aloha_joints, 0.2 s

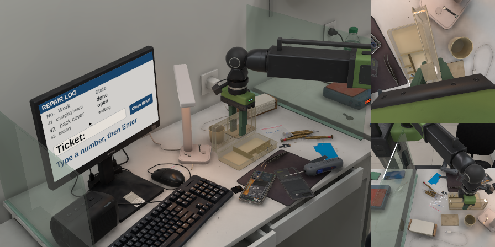R joints 58 216 0 -90 119, 435 -627 67, 0 0 -100, 4 -100 0, 30. Torso joints 583. Camera 1571 524 1010, -54 -68 -49, -76 65 -5
[1.019, 0.216, -0.002, -1.569, 2.083, 0.27, 0.583]

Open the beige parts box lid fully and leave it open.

[1.011, 0.204, -0.002, -1.569, 2.048, 0.25, 0.583]
